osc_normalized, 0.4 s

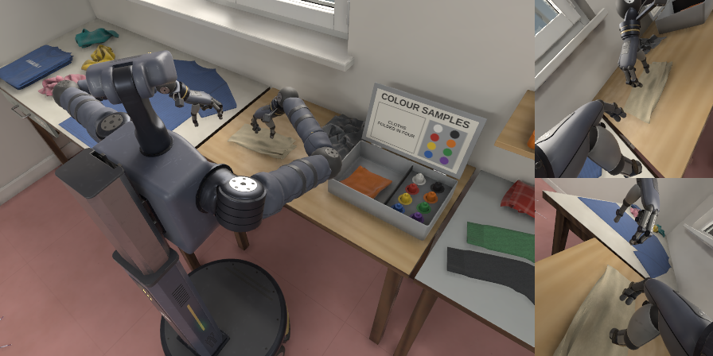R 531 107 48, -1 4 -100, -3 100 4, 51, tips 15 14 125, 23 80 125, 7 80 125, -10 40 66, -21 39 59. L 424 290 113, 0 0 -100, -88 48 0, 80, tips 15 1 124, 24 -94 126, 7 -94 126, -10 -40 66, -22 -39 60. Base. Camera -259 -649 1006, 47 47 -75, 61 -79 -11

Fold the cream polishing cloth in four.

[-0.030, 0.071, -0.072, -0.046, 0.011, 0.015, -0.09, 0.001, -0.012, 0.000, 0.006, 0.008, 0.000, -0.006, 0.004, 0.000, 0.000, 0.000, 0.000, 0.000, 0.000, 0.000, 0.000, 0.000, 0.000, 0.000, 0.000, 0.000, -0.66, 0.000, 0.000, 0.000, 0.000, 0.000, 0.000, 0.000, 0.000, 0.000, 0.000, 0.000, 0.000, 0.000, 0.000, 0.000, 0.000, 0.000, 0.000]
